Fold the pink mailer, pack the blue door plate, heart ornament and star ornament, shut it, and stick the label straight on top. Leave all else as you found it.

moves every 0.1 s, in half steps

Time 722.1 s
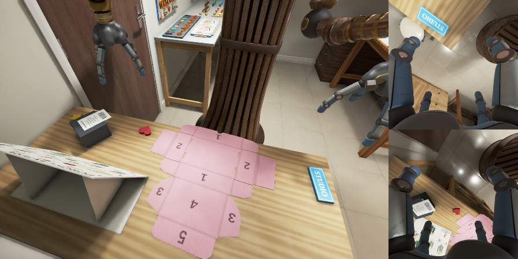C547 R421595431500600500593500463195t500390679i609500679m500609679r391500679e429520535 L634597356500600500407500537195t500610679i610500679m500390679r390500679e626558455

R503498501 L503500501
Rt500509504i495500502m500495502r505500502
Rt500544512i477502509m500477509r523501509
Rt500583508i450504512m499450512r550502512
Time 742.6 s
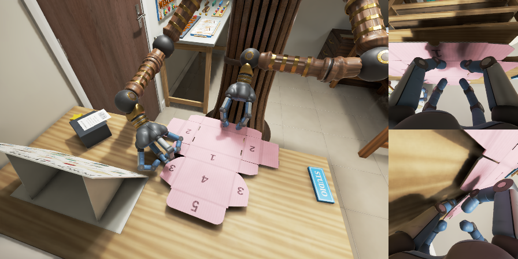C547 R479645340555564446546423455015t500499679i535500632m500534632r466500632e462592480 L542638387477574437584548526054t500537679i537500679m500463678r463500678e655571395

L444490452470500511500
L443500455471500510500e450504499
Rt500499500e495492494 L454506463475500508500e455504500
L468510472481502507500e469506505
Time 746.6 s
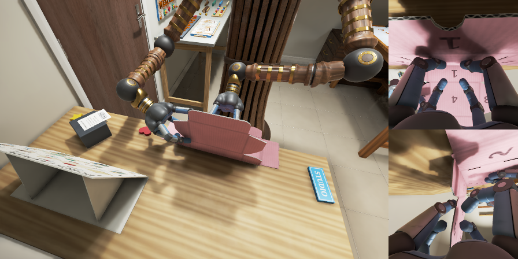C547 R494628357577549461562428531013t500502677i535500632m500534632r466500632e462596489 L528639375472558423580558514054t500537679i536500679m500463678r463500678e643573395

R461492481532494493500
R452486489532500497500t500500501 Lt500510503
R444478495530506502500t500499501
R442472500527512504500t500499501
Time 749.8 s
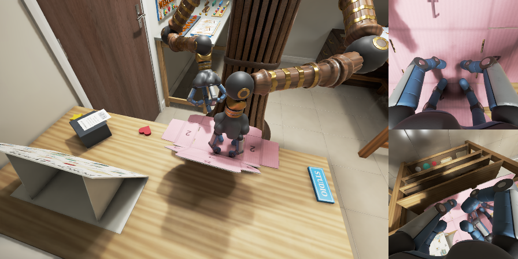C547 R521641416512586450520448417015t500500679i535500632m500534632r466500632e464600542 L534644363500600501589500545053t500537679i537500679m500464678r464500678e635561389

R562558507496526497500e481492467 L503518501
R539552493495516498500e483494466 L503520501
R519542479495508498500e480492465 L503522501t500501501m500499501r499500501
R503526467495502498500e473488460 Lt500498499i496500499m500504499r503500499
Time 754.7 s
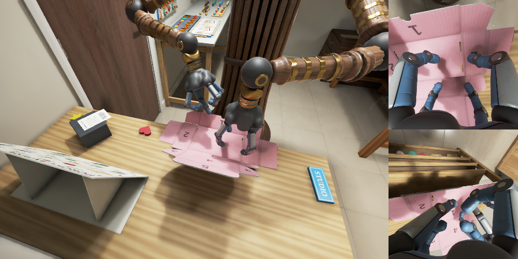C547 R516629397531584456549446431015t500500679i535500632m500534632r466500632e429562509 L543632362498600501595501531102t500561679i560500679m500439679r440500679e646556386

R485524431510510506500 L541466493503524501500t500517500i518500500m500482500r482500500
R489538438508510507500 L538470494503524501500t500517500i519500500m500482500r482500500
R492546453505508506500 L531478495503520501500t500515500i517500500m500484500r484500500
R493546465505506504500 L525488496503516501500
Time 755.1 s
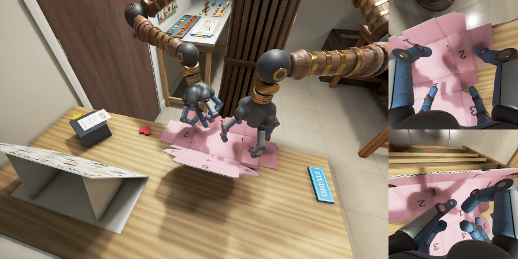C547 R513636384525588461546453425015t500500679i535500632m500534632r466500632e433563495 L550626360498600504599502514146t500583679i583500679m500417679r418500679e653553385

R496544479502504504500 L521496494503512501500
R500538491 L519498493503510501500
R502528499 L517500494500510500500
R501520502e505506493 L517500494500510500500
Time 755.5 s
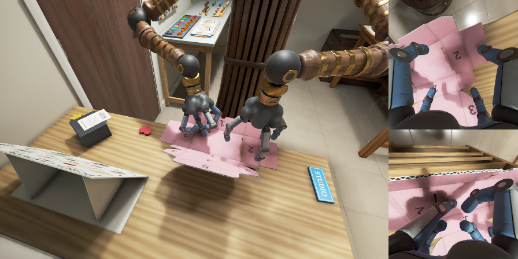C547 R512644381524589461545455423014t500501678i535500632m500534632r466500632e436567492 L554625359497600505600502507155t500587679i588500679m500413679r413500679e656552385

R501512502t500498501 L516500492501510502500
R503508501t500495503 L516500492501510502500
Rt500492504 L516502492501510502500e505492497
Rt500491505 L516502492500510500500
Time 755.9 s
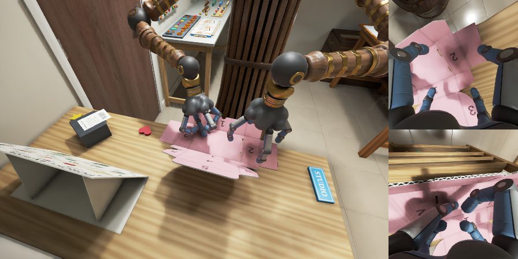C547 R512646381523589461545454424009t500506675i535500632m500534632r466500632e435567492 L557625357497600506600503498155t500587679i588500679m500413679r413500679e659551385

Rt500490506 L514500493502510499500
L513500495503510501500
Rt500488507 L514500493501510502500
Rt500489506 L514502493501510502500
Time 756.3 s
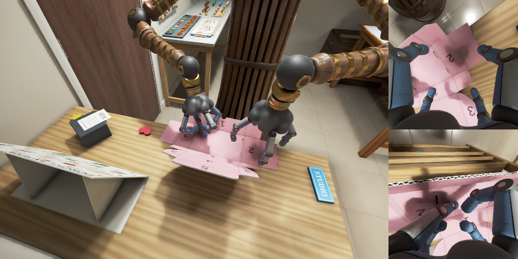C547 R512646380524589460545454424009t500506676i535500632m500534632r466500632e435567492 L560626355497600507599504490155t500587679i588500679m500413679r413500679e661551385

Rt500490505 L512502494500510500500
Rt500488506 L512502494500510500500
L512500492501510502500
Rt500485507 L510500493501510502500
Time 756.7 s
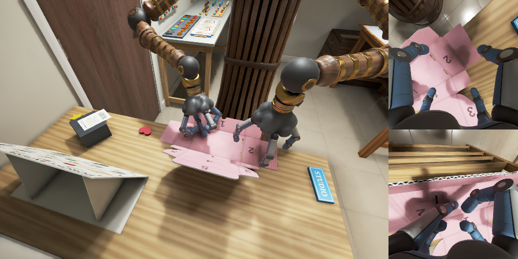C547 R512646380524589460545454424009t500506676i535500632m500534632r466500632e435567492 L562626353497600508598504482155t500587679i588500679m500413679r413500679e662550385

Rt500484508 L510500493503510501500
Rt500482509 L510502493502510499500
L508502494500510500500
Rt500482509 L506502495501510502500
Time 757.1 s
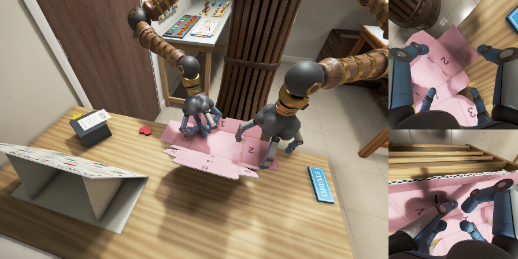C547 R512645380524589460545454424011t500504677i535500632m500534632r466500632e435567492 L564627351498599510597505474155t500587679i588500679m500413679r413500679e662550385

Rt500481509 L504512491506508504500
Rt500480509 L500524487515504503500
L495526487522500507500
Rt500479509 L494522488524496508500
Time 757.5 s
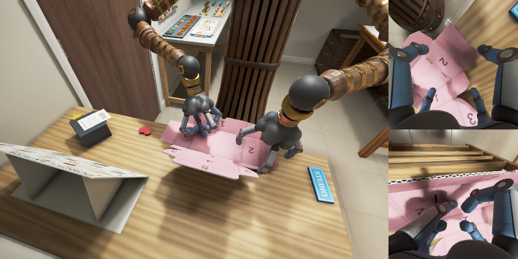C547 R512645380524589460545454424012t500503677i535500632m500534632r466500632e435567492 L564630349496598518595509471155t500587679i588500679m500413679r413500679e659553385

L493510495526494511500
Rt500480509 L489498501527492513500
Rt500480510 L488492504528492515500e470508499
Rt500480510 L486492503529492517500
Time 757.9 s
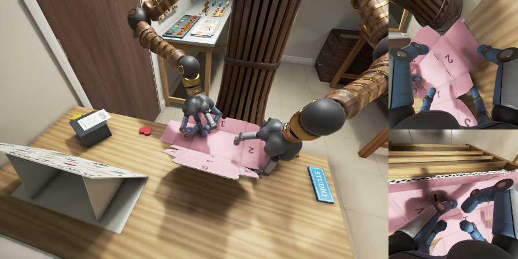C547 R512645380524588460545453424013t500502677i535500632m500534632r466500632e435567492 L561632349484590540595525481155t500587679i588500679m500413679r413500679e654556386

L484492504527490518500
Rt500479510 L482494505523488520500
Rt500478510 L484496504523486522500
Rt500477510 L482496505523486522500
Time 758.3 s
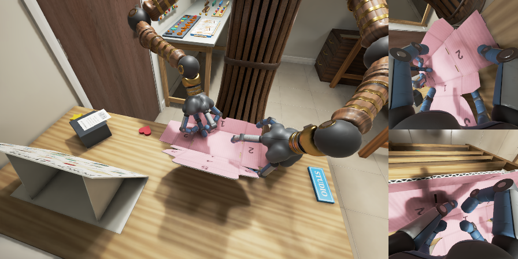C547 R512645380524588460545453424012t500503677i535500632m500534632r466500632e435567492 L557630350470580552592539493155t500587679i588500679m500413679r413500679e650560388

L479496506521484523500
Rt500476510 L477496507516484523500
L480498510511482526500
L480498513506482526500
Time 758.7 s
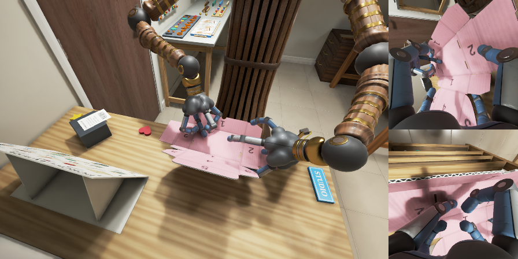C547 R512645380524588460545453424013t500502677i535500632m500534632r466500632e435567492 L551629351449563558582556511155t500587679i588500679m500413679r413500679e651568392

L489498519497488520500e538536526
L500496527484496513500
L506494530479500506500
Rt500478510 L506494529477502503500
